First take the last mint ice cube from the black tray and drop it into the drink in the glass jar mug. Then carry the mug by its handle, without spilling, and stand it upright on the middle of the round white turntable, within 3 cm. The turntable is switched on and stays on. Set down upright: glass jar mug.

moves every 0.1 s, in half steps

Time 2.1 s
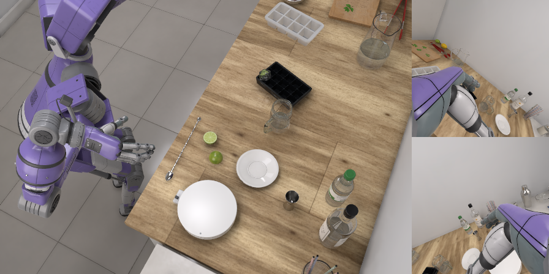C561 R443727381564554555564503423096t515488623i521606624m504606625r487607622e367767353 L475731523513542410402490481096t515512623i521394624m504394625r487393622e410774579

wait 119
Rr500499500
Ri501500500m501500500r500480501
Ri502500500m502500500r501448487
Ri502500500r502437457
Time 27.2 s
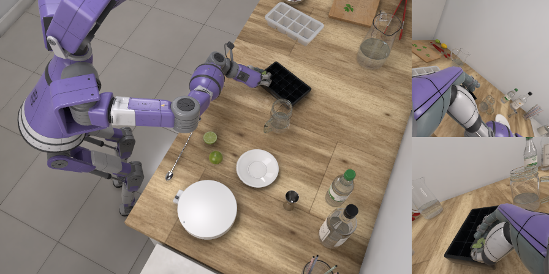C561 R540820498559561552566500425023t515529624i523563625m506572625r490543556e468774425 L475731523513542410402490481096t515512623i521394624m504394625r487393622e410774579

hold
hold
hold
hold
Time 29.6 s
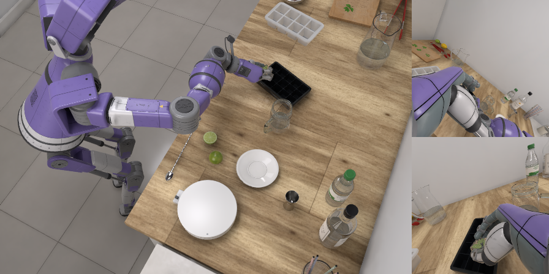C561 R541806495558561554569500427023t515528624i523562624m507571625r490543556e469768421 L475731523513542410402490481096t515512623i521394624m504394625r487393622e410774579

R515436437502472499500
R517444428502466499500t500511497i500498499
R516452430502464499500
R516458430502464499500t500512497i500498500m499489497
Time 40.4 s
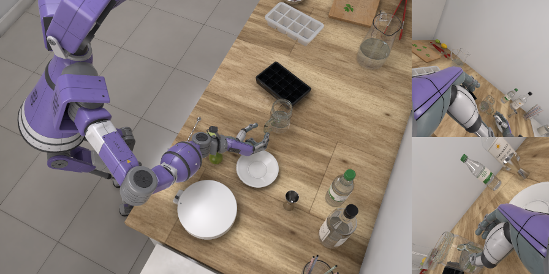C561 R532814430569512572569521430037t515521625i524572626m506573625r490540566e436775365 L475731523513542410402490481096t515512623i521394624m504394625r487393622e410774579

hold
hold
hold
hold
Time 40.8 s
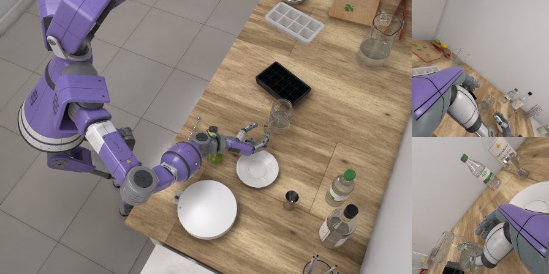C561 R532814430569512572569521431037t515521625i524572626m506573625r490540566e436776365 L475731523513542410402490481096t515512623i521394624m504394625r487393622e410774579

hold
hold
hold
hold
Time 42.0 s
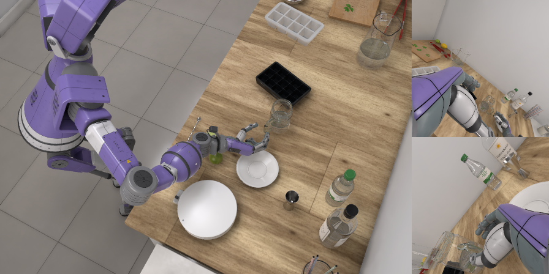C561 R532814430569512572569521431037t515521625i524572626m506573625r490540566e436775365 L475731523513542410402490481096t515512623i521394624m504394625r487393622e410774579

hold
hold
hold
hold
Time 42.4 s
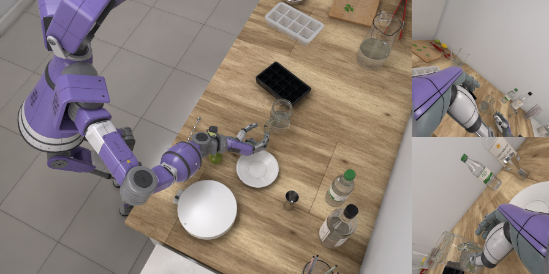C561 R532814430569512572569521431037t515521625i524572626m506573625r490540566e436775365 L475731523513542410402490481096t515512623i521394624m504394625r487393622e410774579

hold
hold
hold
hold
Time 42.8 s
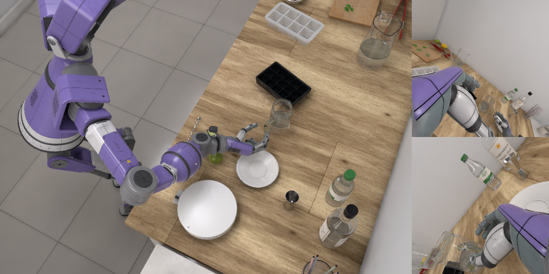C561 R532814430569512572569521431037t515521625i524572626m506573625r490540566e436775365 L475731523513542410402490481096t515512623i521394624m504394625r487393622e410774579

hold
hold
hold
hold
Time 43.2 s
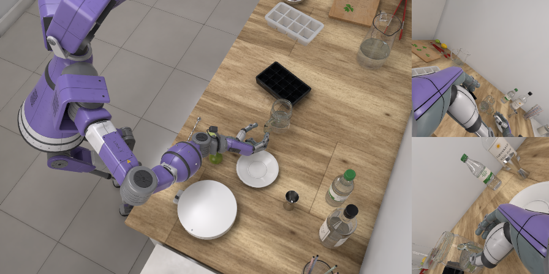C561 R532814430569512572569521431037t515521625i524572626m506573625r490540566e436775365 L475731523513542410402490481096t515512623i521394624m504394625r487393622e410774579

hold
hold
hold
hold
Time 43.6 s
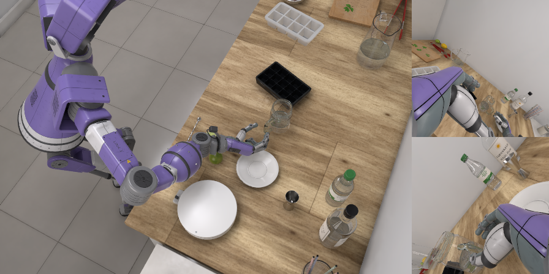C561 R532814430569512572569521431037t515521625i524572626m506573625r490540566e436775365 L475731523513542410402490481096t515512623i521394624m504394625r487393622e410774579

hold
hold
hold
hold
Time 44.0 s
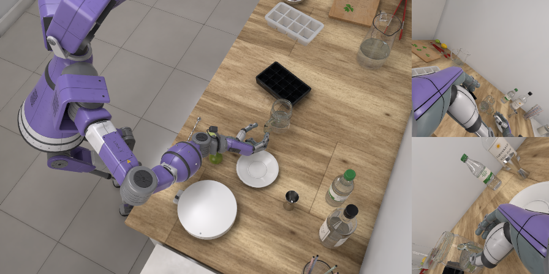C561 R532814430569512572569521431037t515521625i524572626m506573625r490540566e436775365 L475731523513542410402490481096t515512623i521394624m504394625r487393622e410774579

hold
hold
hold
hold
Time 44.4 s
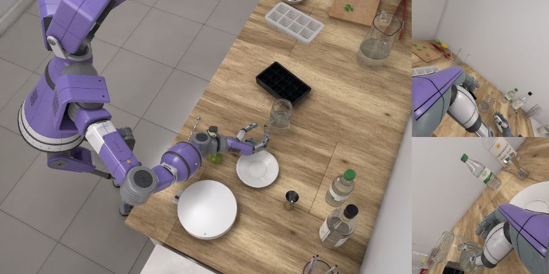C561 R532814430569512572569521431037t515521625i524572626m506573625r490540566e436775365 L475731523513542410402490481096t515512623i521394624m504394625r487393622e410774579

hold
hold
hold
hold
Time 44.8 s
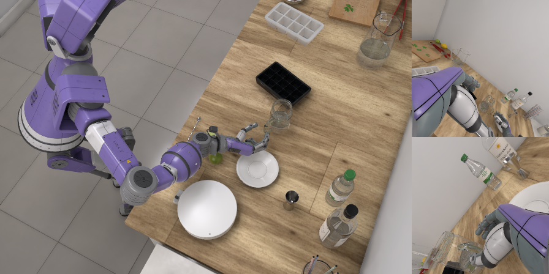C561 R532814430569512572569521431037t515521625i524572626m506573625r490540566e436775365 L475731523513542410402490481096t515512623i521394624m504394625r487393622e410774579

hold
hold
hold
hold
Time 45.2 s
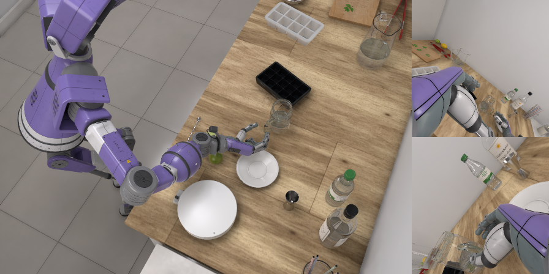C561 R532814430569512572569521431037t515521625i524572626m506573625r490540566e436775365 L475731523513542410402490481096t515512623i521394624m504394625r487393622e410774579

hold
hold
hold
hold
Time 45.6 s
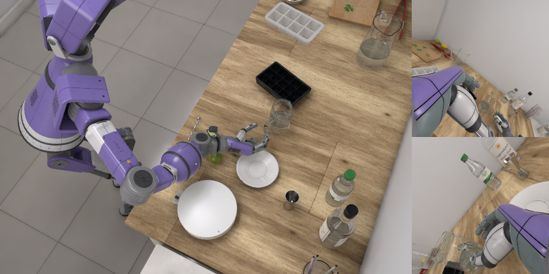C561 R532814430569512572569521431037t515521625i524572626m506573625r490540566e436775365 L475731523513542410402490481096t515512623i521394624m504394625r487393622e410774579

hold
hold
hold
hold
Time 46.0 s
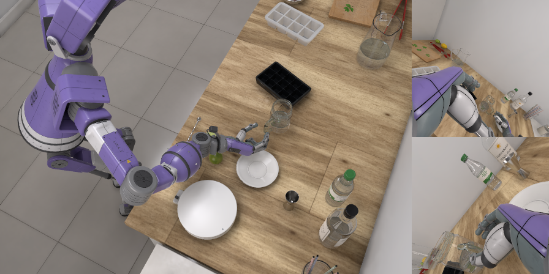C561 R532814430569512572569521431037t515521625i524572626m506573625r490540566e436775365 L475731523513542410402490481096t515512623i521394624m504394625r487393622e410774579

hold
hold
hold
hold
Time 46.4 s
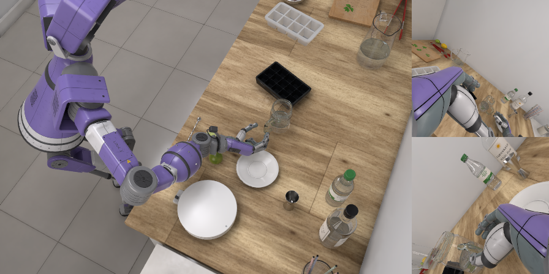C561 R532814430569512572569521431037t515521625i524572626m506573625r490540566e436775365 L475731523513542410402490481096t515512623i521394624m504394625r487393622e410774579

R503500501t500501500
R512504512500502500500m500499500
R523508525t500503500i500498500m500497500
R528510530500502500500t500504499m500498500
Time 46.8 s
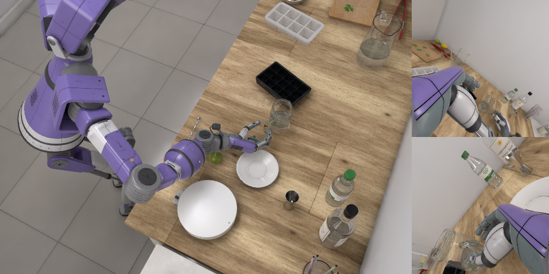C561 R535815434569512571568521430034t515522625i524571626m506571625r490540566e438777367 L475731523513542410402490481096t515512623i521394624m504394625r487393622e410774579

R528508530t500510498i499495499m500496499r500500498
R525506524t500504500i500495500m500496500r500500501
R521504519t500503500i500497500m500498500r500501500
R512502512t501510498i500494499m500495499r500500498
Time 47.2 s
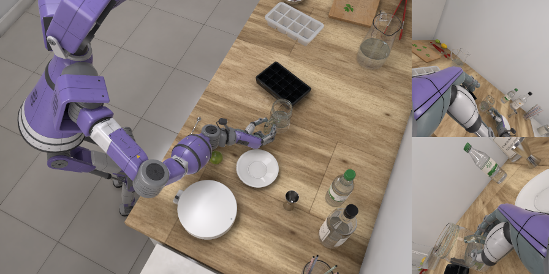C561 R540816439570512571568521430024t515528624i524567625m506568625r490541566e443780372 L475731523513542410402490481096t515512623i521394624m504394625r487393622e410774579

Rt500501500i500499500m500499500r500500501
Rt500506498i500496499m500496499r500500499
Rt499496502i500500501m500499501r500500502
Rt499500502i500497501m500497501
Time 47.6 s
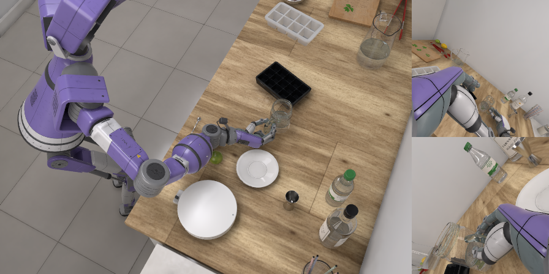C561 R540816439570512571568521430017t515532624i524563625m506564625r490540566e444780373 L475731523513542410402490481096t515512623i521394624m504394625r487393622e410774579

Rt499500502i500497501m500497501
Rt500505500i500494500m500495500
Rt500507500i500493500m500495500
Rt500506500i500494500m500495500
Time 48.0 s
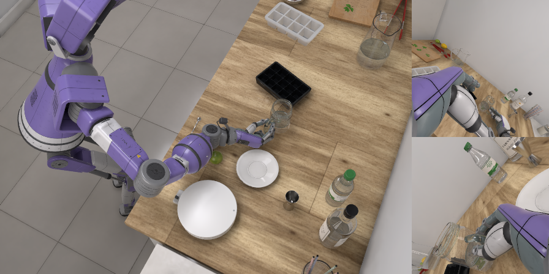C561 R540816439570512571568521430007t515537625i524557626m506559625r490540566e444780373 L475731523513542410402490481096t515512623i521394624m504394625r487393622e410774579

Rt500505500i500494500m500495500
Rt500506500i500494500m500495500
Rm500495500
R500494500501500497500t500505498i499497498m500499499
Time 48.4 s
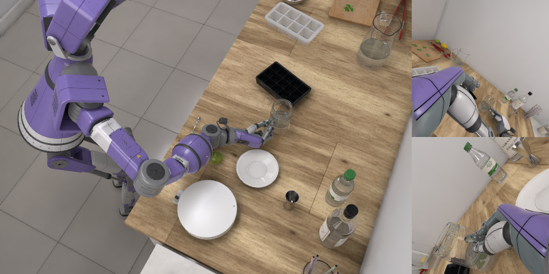C561 R540816439570512571568521430000t515540626i524553627m506553626r490540566e444780373 L475731523513542410402490481096t515512623i521394624m504394625r487393622e410774579

R499486498505500496500t501513494i498492496m500496497r500500498
R497476499506500493500t503521491i497489495m499493496r500500497
R495468498506500489500t503521490i497488495m499492495
R496464495509500485500t503519492m499492496r500500497
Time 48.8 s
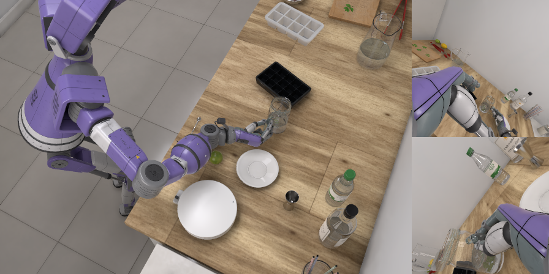C561 R539811439570505571569520431000t515546623i523551625m506552624r490540563e443780372 L475731523513542410402490481096t515512623i521394624m504394625r487393622e410774579

R498460496513500484500t503517492r500500497
R497462499513500484500
R497466499513500484500r500500497
R497474499511500485500
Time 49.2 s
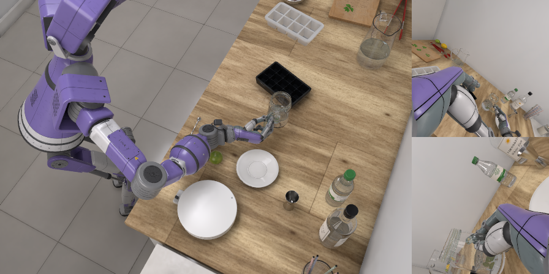C561 R539803438570491571571519432000t515545623i523551625m506551623r490541559e442781371 L475731523513542410402490481096t515512623i521394624m504394625r487393622e410774579

R497478499510500487500r500501497
R497476499507500491500
R497476499504500494500r500501498
R498484501r500501498
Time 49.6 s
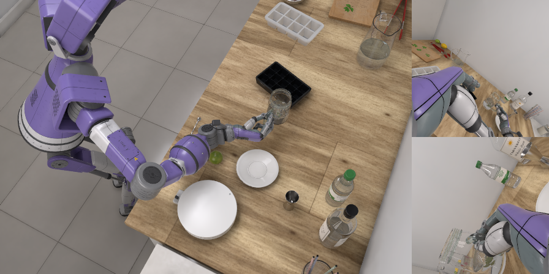C561 R539799438569484570572517433000t515545623i523551625m506550623r490542557e441781370 L475731522513542410402490481096t515512623i521394624m504394625r487393622e410774579

hold
Rr500501499
hold
hold
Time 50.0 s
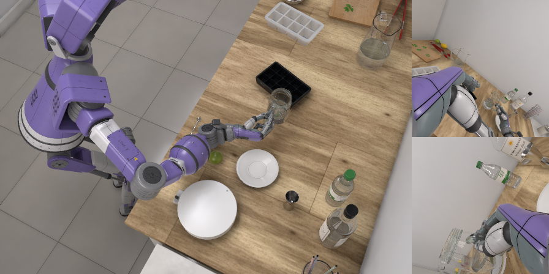C561 R539799438569484570572517433000t515545623i523551625m506550623r490543556e441781370 L475731522513542410402490481096t515512623i521394624m504394625r487393622e410774579

Rt502518492
hold
hold
hold
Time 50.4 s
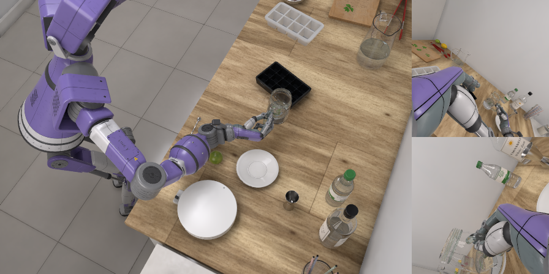C561 R539799438569484570572517433000t515545623i523551625m506550623r490543556e441781370 L475731523513542410402490481096t515512623i521394624m504394625r487393622e410774579

hold
hold
hold
hold
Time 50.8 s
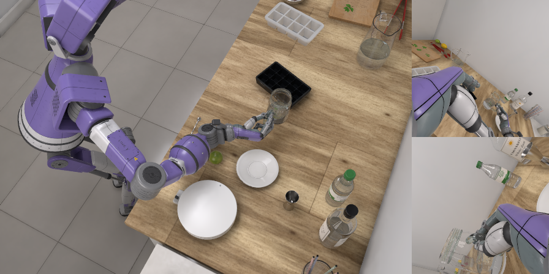C561 R539799438569484570572517433000t515545623i523551625m506550623r490543556e441781370 L475731523513542410402490481096t515512623i521394624m504394625r487393622e410774579

Rt502517493i497488495
hold
hold
Rt502518492
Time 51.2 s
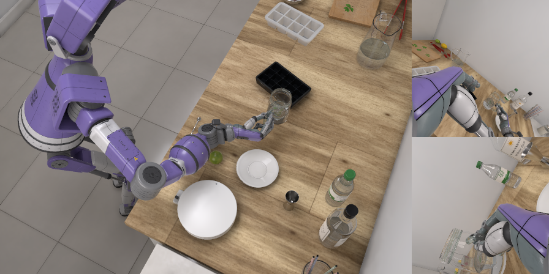C561 R539799438569484570572517433000t515544623i523551625m506550623r490543556e441781370 L475731523513542410402490481096t515512623i521394624m504394625r487393622e410774579

hold
hold
hold
hold
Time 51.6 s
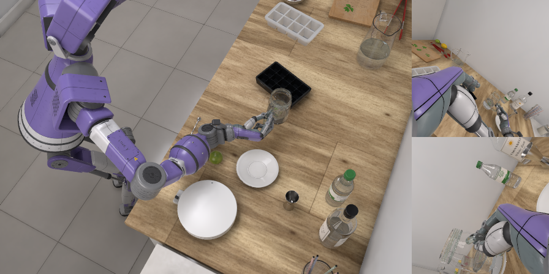C561 R539799438569484570572517433000t515544623i523551625m506550623r490543556e441781370 L475731523513542410402490481096t515512623i521394624m504394625r487393622e410774579

hold
hold
hold
hold
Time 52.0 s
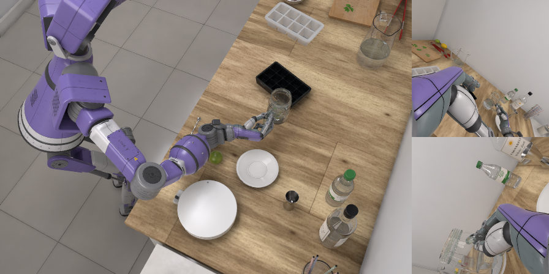C561 R539799438569484570572517433000t515544623i523551625m506550623r490543556e441781370 L475731523513542410402490481096t515512623i521394624m504394625r487393622e410774579

hold
hold
hold
hold
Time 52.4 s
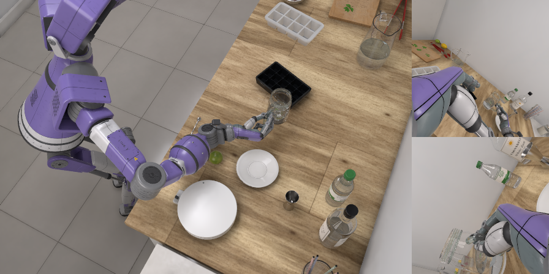C561 R539799438569484570572517433000t515544623i523551625m506550623r490543556e441781370 L475731523513542410402490481096t515512623i521394624m504394625r487393622e410774579

Rt501517493
hold
hold
hold
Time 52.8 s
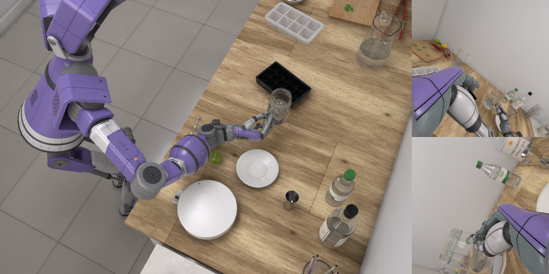C561 R539799438569484570572517433000t515544623i523551625m506550623r490543556e441781370 L475731523513542410402490481096t515512623i521394624m504394625r487393622e410774579

hold
hold
hold
hold
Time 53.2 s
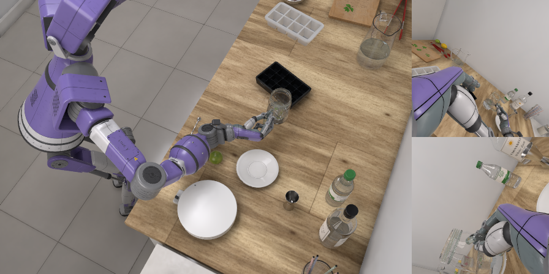C561 R539799438569484570572517433000t514544623i523551625m506550623r490543556e441781370 L475731523513542410402490481096t515512623i521394624m504394625r487393622e410774579

hold
hold
hold
hold
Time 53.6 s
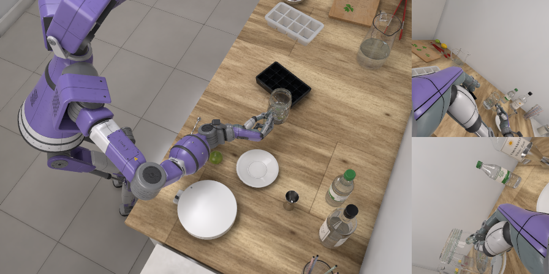C561 R539799438569484570572517433000t514544623i523551625m506550623r490543556e441781370 L475731523513542410402490481096t515512623i521394624m504394625r487393622e410774579

hold
hold
hold
hold
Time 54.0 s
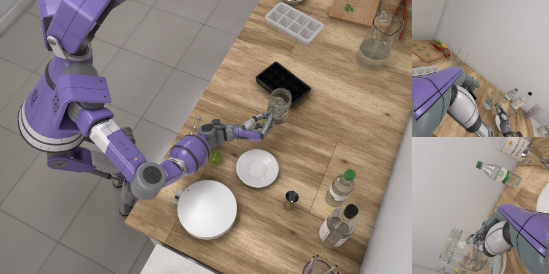C561 R539799438569484570572517433000t514544623i523551625m506550623r490543556e441781370 L475731523513542410402490481096t515512623i521394624m504394625r487393622e410774579

hold
hold
hold
hold
